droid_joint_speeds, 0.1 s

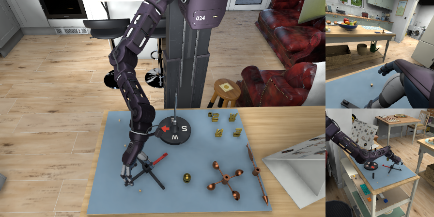R joints 33 44 -37 74 16 -53 99, 607 -366 74, 44 24 -87, 48 -88 0, 75, tips 13 -5 104, 20 81 106, 5 84 105, -9 33 56, -18 33 50. Torso joints 829. Base. Camera 907 -346 721, -66 13 -74, 20 98 -1

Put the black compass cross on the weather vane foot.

[-0.42, 0.18, 0.11, 0.70, -0.18, -0.30, 0.33, 0.31, 0.000, 0.041, 0.002, -0.001, -0.041, 0.001, 0.000, -0.044, 0.001, 0.000, 0.000, 0.000, 0.000, 0.000, 0.000, 0.000, 0.000, 0.000, 0.00]
